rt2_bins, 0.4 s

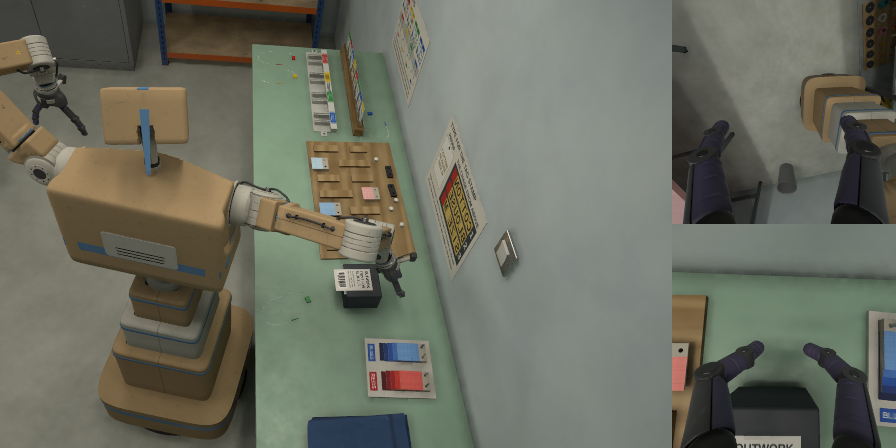R 99 -711 81, 12 -49 -86, -97 -24 0, 46, tips 0 -32 146, 0 31 146. L 289 413 235, 0 0 -100, 0 -100 0, 126, tips 0 75 146, 0 -74 147. Base. Camera -859 -441 1528, 62 -2 -79, 16 -98 15

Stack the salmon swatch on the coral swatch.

0 201 154 128 128 129 132 162 128 128 128 128 128 128 128 128 128 128 128 128 0 128 128 128 128 128 128 128 128 128
